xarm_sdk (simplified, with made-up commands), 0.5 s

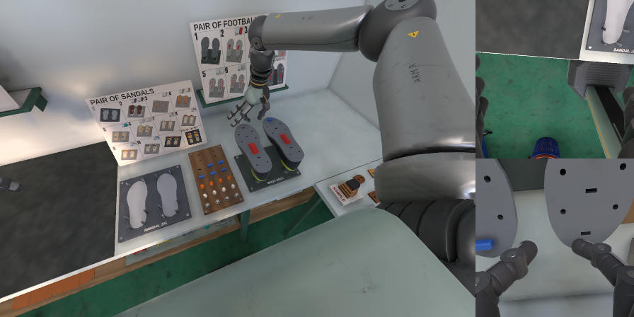R 630 -295 183, 1 3 -100, 1 100 3, 32, tips 0 -26 146, 23 100 131, 0 24 147, -23 100 131. L 452 424 334, 0 0 -100, 0 -100 0, 126, tips 0 76 145, 23 -74 147, 0 -74 147, -23 -74 147. Base. Head -21 53. Camera 123 -26 661, 56 -22 -80, -36 -93 0
right.set_servo_cartesian([630.3, -294.5, 182.9, 178.1, 0.7, 179.4])
right.set_gripper_position(216)
right.move_thumb(0.0, -26.1, 146.0)
right.move_index(23.0, 100.3, 131.2)
right.move_middle(0.0, 23.8, 146.9)
right.move_ring(-23.0, 100.3, 131.2)
left.set_servo_cartesian([451.9, 423.9, 333.6, 180.0, 0.0, -0.1])
left.set_gripper_position(850)
left.move_thumb(0.0, 75.7, 144.9)
left.move_index(23.0, -74.1, 146.5)
left.move_middle(0.0, -74.1, 146.5)
left.move_ring(-23.0, -74.1, 146.5)
base.move(0.0, 0.0, 0.0)
head.move(-21.0, 53.0)

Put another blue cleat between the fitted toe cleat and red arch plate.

right.set_servo_cartesian([608.5, -173.9, 181.3, 177.9, 0.5, 179.5])
right.move_thumb(0.0, -25.8, 144.7)
right.move_index(23.0, 103.1, 128.6)
right.move_middle(0.0, 23.7, 146.9)
right.move_ring(-23.0, 103.1, 128.6)
left.set_servo_cartesian([453.5, 424.7, 332.4, 180.0, 0.2, 0.0])
base.move(0.1, 0.0, 0.0)
